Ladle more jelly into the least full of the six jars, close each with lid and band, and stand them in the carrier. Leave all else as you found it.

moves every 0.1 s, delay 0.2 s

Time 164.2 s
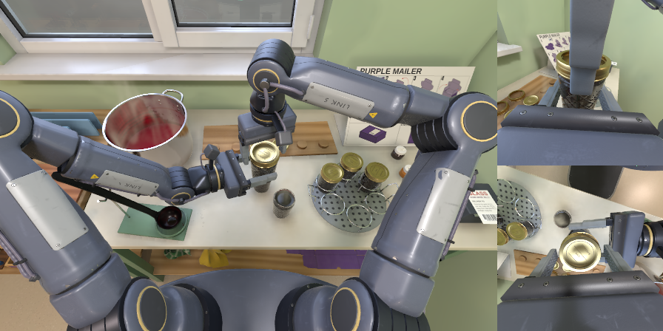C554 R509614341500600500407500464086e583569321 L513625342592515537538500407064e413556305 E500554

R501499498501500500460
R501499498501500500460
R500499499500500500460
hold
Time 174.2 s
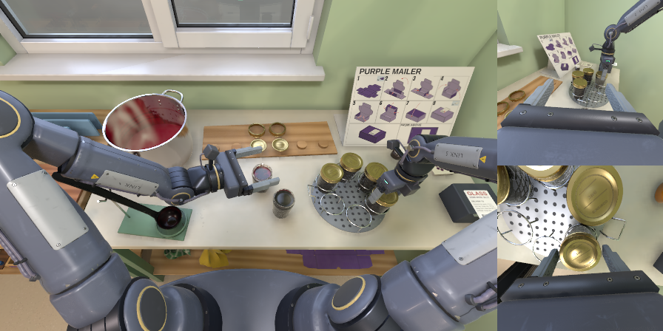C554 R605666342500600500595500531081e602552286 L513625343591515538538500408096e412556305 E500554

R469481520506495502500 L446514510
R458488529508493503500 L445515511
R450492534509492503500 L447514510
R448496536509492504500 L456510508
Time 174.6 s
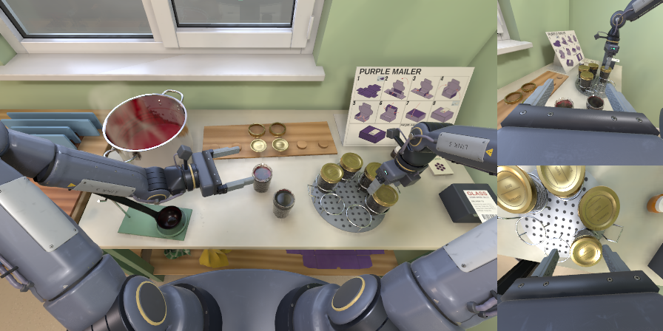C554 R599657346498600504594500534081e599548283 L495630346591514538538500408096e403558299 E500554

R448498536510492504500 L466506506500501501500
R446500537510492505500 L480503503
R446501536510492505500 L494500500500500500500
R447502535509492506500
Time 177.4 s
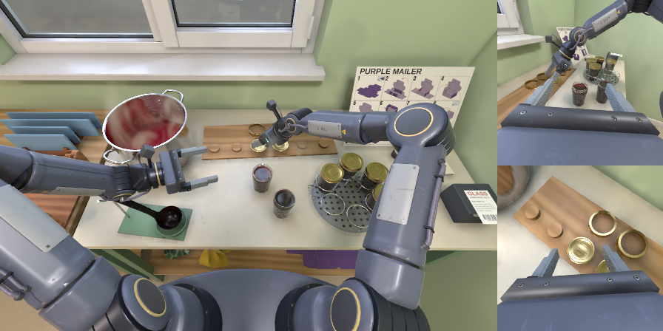C554 R511670405456579542569500573081e580582330 L474635350592515537538500407096e398559294 E500554

R489522510
R492522506 L500500500
R498517501
R501512499
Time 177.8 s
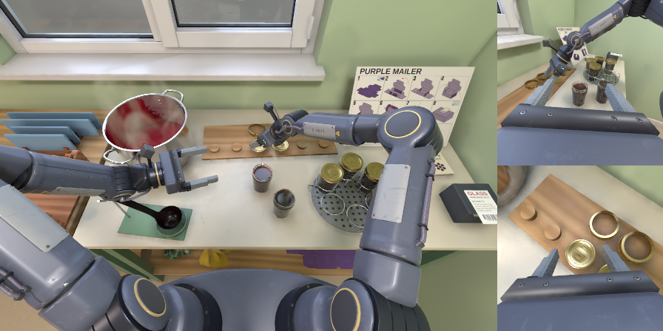C554 R509674407456579541568500573081e578587333 L474635350592515537538500407096e398559294 E500554

R501509499
R500504499
hold
hold
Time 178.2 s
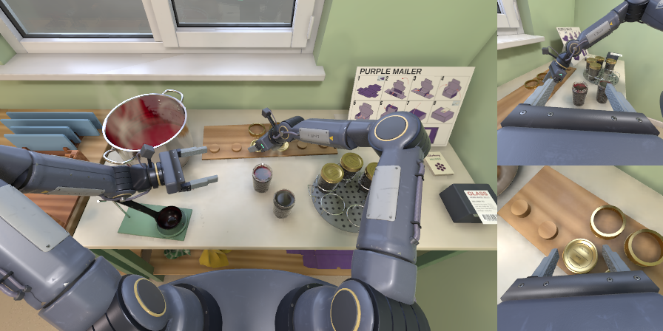C554 R507682408456579542568500573081e577592334 L474635350592515537538500407096e398559294 E500554

R500499499500500500482
hold
hold
hold
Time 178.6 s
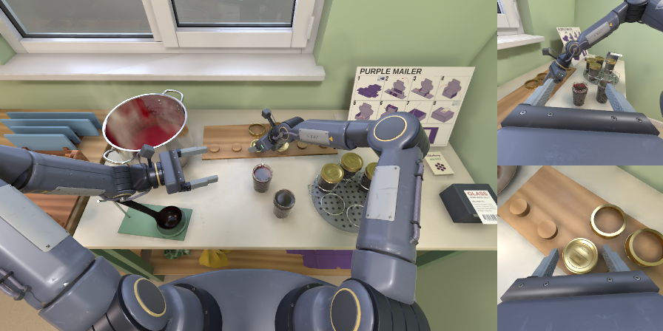C554 R507682408456579542569500573081e576592334 L474635350592515537538500407096e398559294 E500554

hold
hold
hold
R501493499
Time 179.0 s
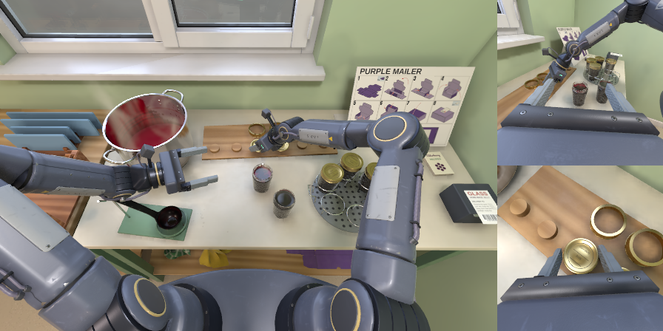C554 R507682408456579542568500573066e576592334 L474635350592515537538500407096e398559294 E500554

R501486499
R502479494500493500500
R505475487500484500500
R512470478500474500500e537513487
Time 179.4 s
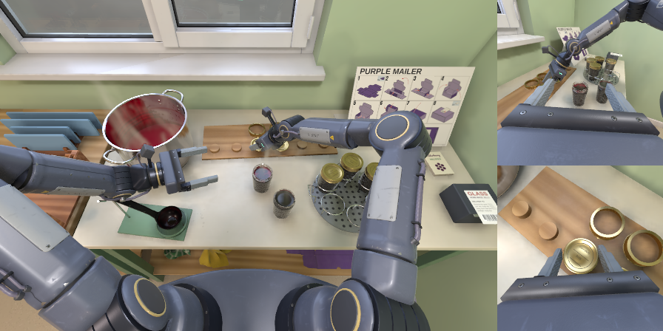C554 R508679408456579542569500573066e577590333 L474635350592515537538500407096e398559294 E500554

R516463468500464500500
R520460460500458500500
R523462456499457501500
R522469459499461501500
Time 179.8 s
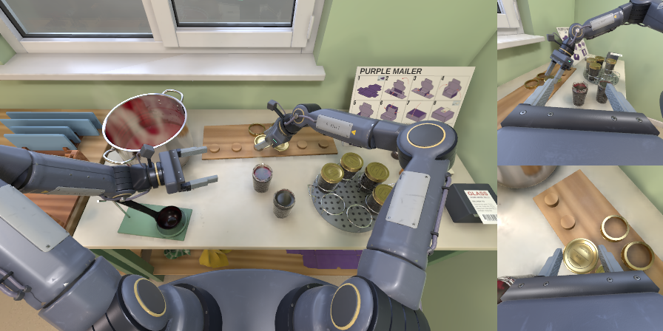C554 R511669401446580527545499589066e591593328 L474635350592515537538500407096e398559294 E500554

R520476465499467500500
R513487477499480500500
hold
R500500497500498500500
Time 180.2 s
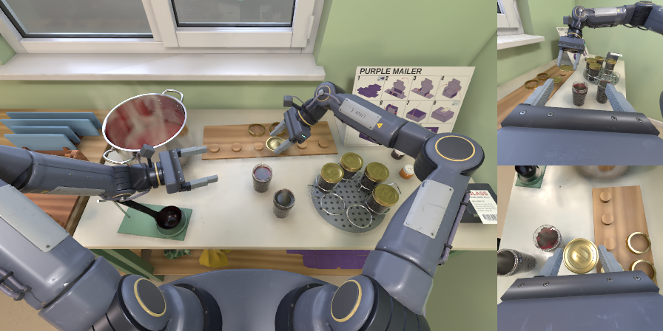C554 R521653383440580490483499599066e599596324 L474635350592515537538500407096e398559294 E500554

R499500499
hold
R494501490
R485502478
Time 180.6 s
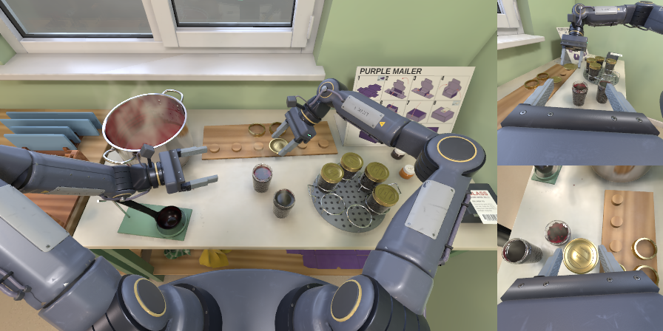C554 R523652381441580485475500597066e599596324 L474635350592515537538500407096e398559294 E500554

R479503471
R477505469e502491496
R479508471
R480510472
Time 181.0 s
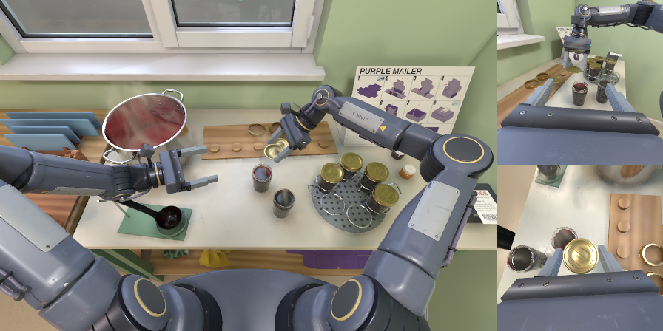C554 R517653373441580486475499597066e601594322 L474635350592515537538500407096e398559294 E500554

R487512481
R494514491
R499512498
R500508500
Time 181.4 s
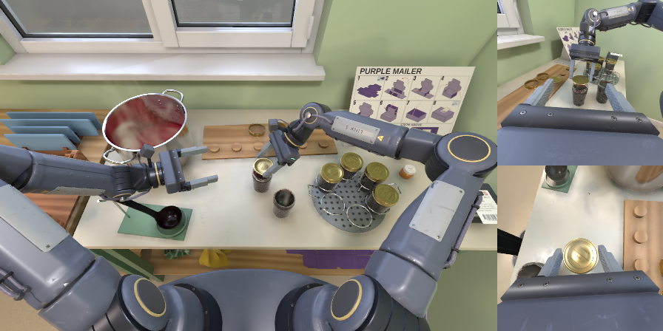C554 R509658363441580486475500597066e601592321 L474635350592515537538500407096e398559294 E500554

hold
R501501499
hold
hold
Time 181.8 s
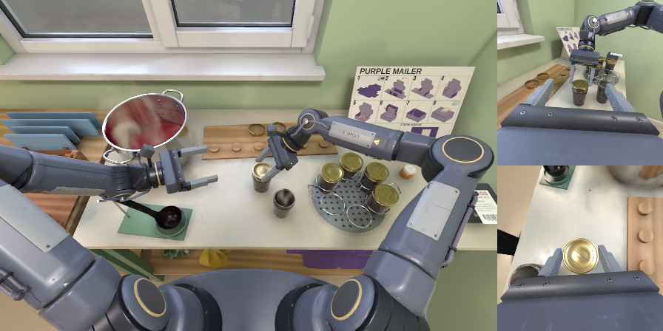C554 R509662362441580485475500597066e601595322 L474635350592515537538500407096e398559294 E500554

R500499499500500500520
hold
hold
R500499499
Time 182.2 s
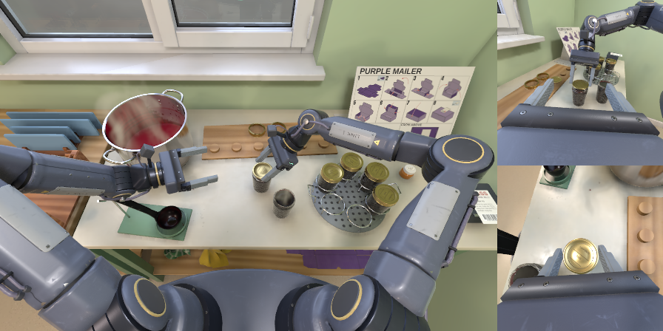C554 R509662362441580485475500597066e601595322 L474635350592515537538500407096e398559294 E500554

hold
hold
hold
R500495499
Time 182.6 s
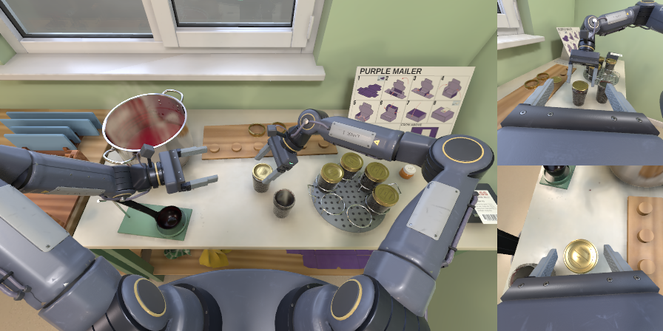C554 R509662362441580485475500597086e601595322 L474635350592515537538500407096e398559294 E500554

R500488499
R500484507500504500500
R500485518500509500500
R500489534500515500500
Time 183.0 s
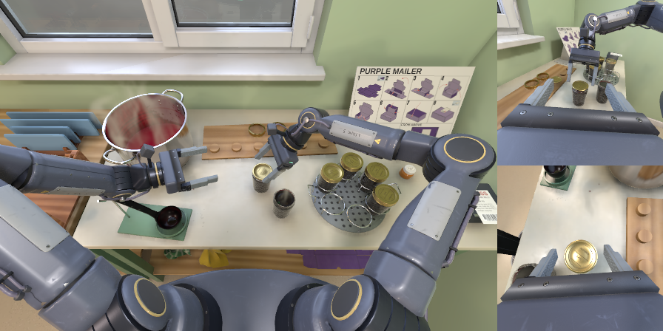C554 R509659362441580485475500597086e601593321 L474635350592515537538500407096e398559294 E500554

R501492549500520500500
R501498557500524500500
R501503562500527500500
R501508563501527500500
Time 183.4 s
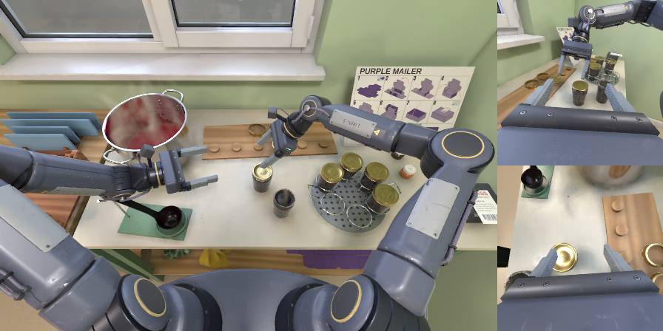C554 R509655376440580497496500600086e598591323 L474635350592515537538500407096e398559294 E500554

R502513563501527500500e471506518
R503520561501527500500e467508519
R503525556501526500500e466513518
R503528547501524499500e468518516
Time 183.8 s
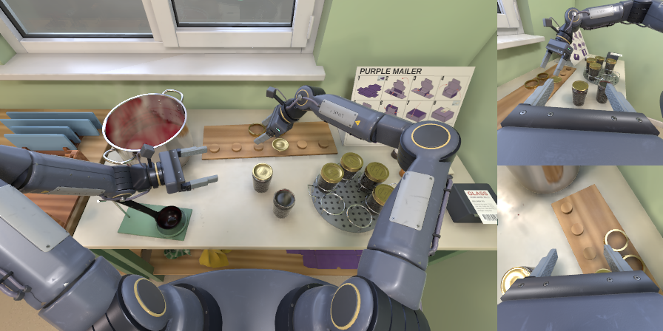C554 R509658404443580521535501594086e587593330 L474635350592515537538500407096e398559294 E500554

R503527537501521499500e471519514
R502519522501514500500e481513508
Re491503503
hold
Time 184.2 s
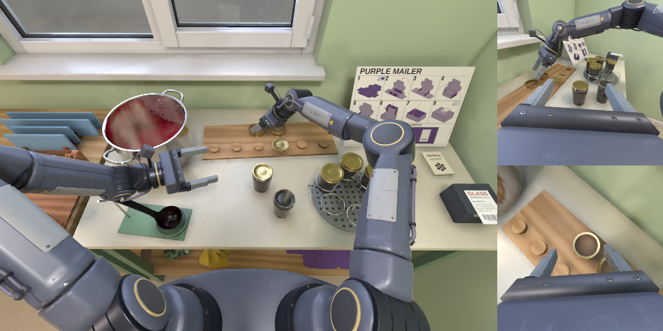C554 R510669424454580539564500576086e574600336 L474635350592515537538500407096e398559294 E500554

hold
hold
hold
R494512505
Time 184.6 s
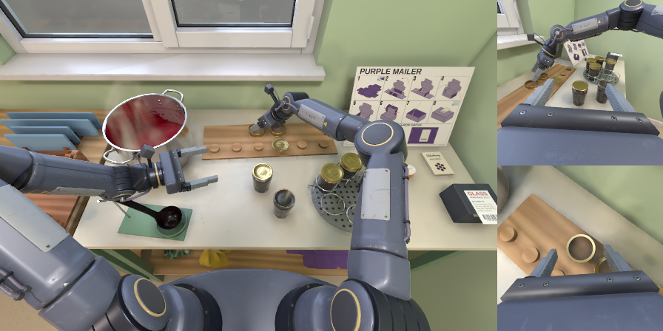C554 R510671427456579541568500573086e572600337 L474635350592515537538500407096e398559294 E500554

R489523510
R491524507
R498518502
R501513499
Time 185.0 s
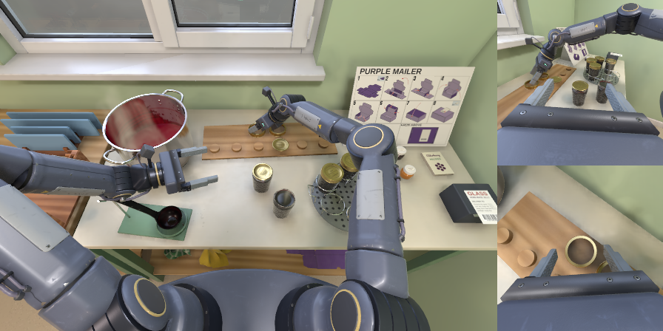C554 R507677429456580541568500573086e568605339 L474635350592515537538500407096e398559294 E500554

R501510499
hold
R501501499
hold
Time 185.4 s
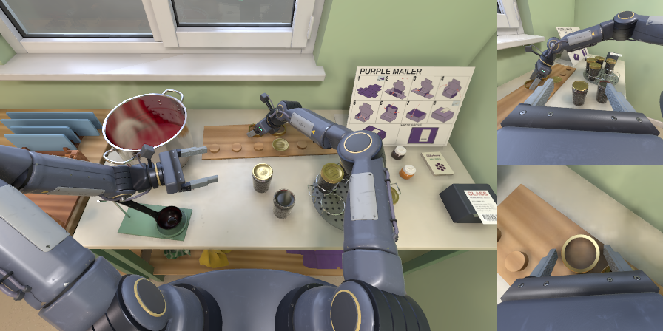C554 R506683430456580541568500573086e566611339 L474635350592515537538500407096e398559294 E500554

hold
R500499499500500500460
R500499499500500500460
R500499498500500500460
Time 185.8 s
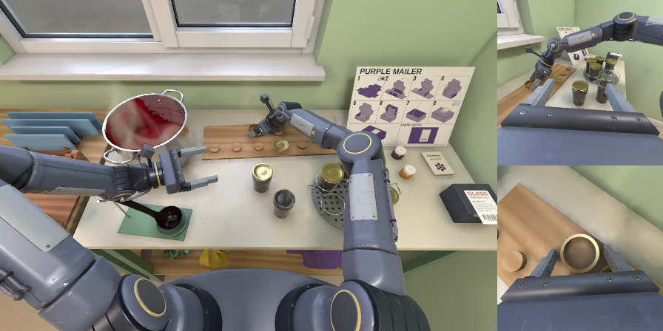C554 R507684430456580541568500573086e566611339 L474635350592515537538500407096e398559294 E500554

hold
R501498499500500500460
R501499499500500500490
R500498499500500500490
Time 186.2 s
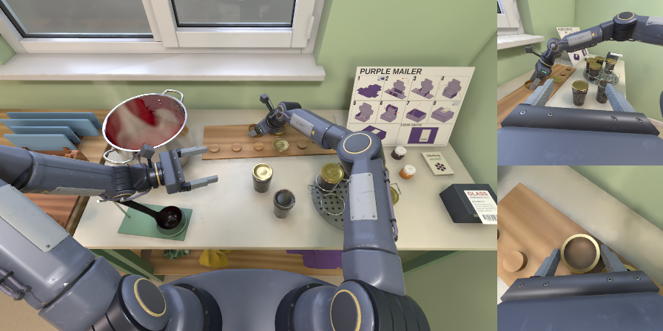C554 R507684430456580541568500573073e566611339 L474635350592515537538500407096e398559294 E500554

R500491499500500500490
R501482497500499500500
R501477487500494500500
R502475475500488500500
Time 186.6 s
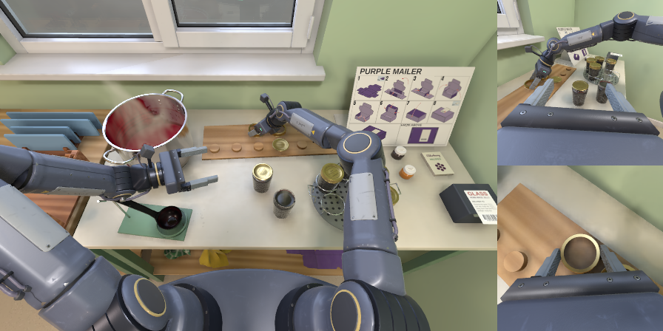C554 R507683430456580541568500573073e566610339 L474635350592515537538500407096e398559294 E500554

R502471461500482500500
R502467450500477500500
R503466443500474500500
R503469441499474501500e532483482
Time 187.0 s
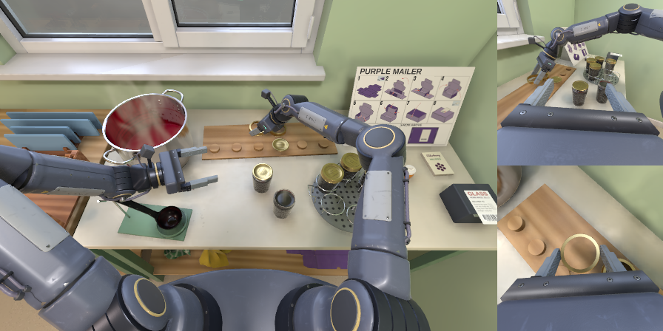C554 R507672420450580534556500583073e576602336 L474635350592515537538500407096e398559294 E500554

R504470437499473501500
R504473436499473500500
R505478435499473500500
R505484437499474500500
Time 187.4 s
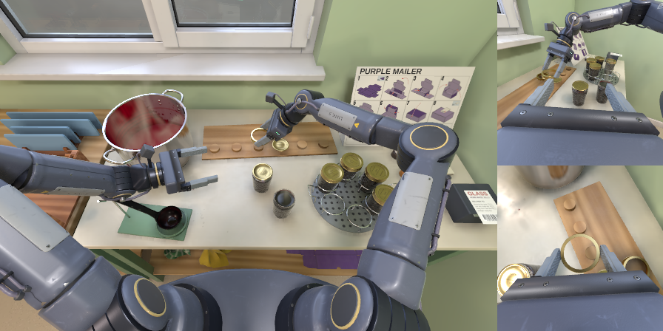C554 R508660399442580516526499597073e591593328 L474635350592515537538500407096e398559294 E500554

R505492444499477501500
R504499456499482501500
R502502474499490500500
R500501490
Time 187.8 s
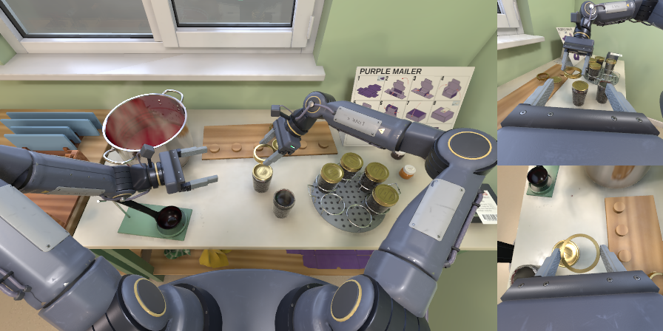C554 R511652370441580491484500599073e601590321 L474635350592515537538500407096e398559294 E500554

hold
R500499499
R500500499
R497507498
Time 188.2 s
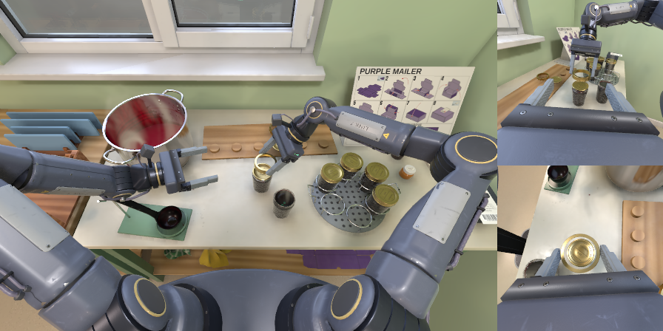C554 R512653363442580485476500597073e603590320 L474635350592515537538500407096e398559294 E500554

R494514497501500501500
R495516498
R499515499
R500517499e498505503
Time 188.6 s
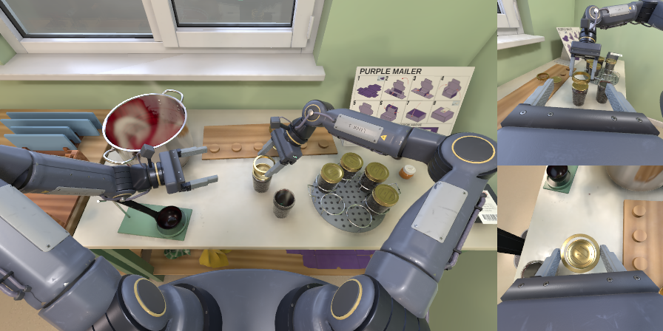C554 R510656363441580485476500597073e602592320 L474635350592515537538500407096e398559294 E500554

R500519499e498509504
R500513498e499508503
hold
hold
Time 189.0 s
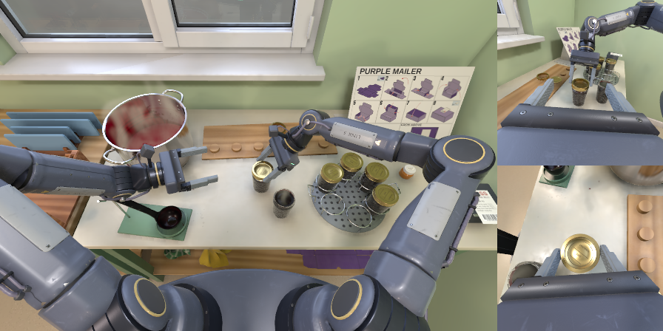C554 R510663363441579485476500597073e602596322 L474635350592515537538500407096e398559294 E500554

hold
R501504499500500499513
hold
hold
